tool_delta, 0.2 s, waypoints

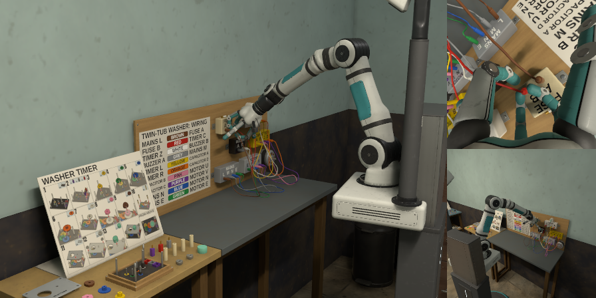R 42 456 2305, -65 69 33, -51 -71 48, 17, tips 0 -17 133, 113 -36 129, 12 12 131, -10 11 131, -113 -37 129. Base. Camera 721, 0 22 97, 100 0 0

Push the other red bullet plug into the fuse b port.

R500504502500500500515t500497500i500500500m479518498r518517499l501500500 B500500500
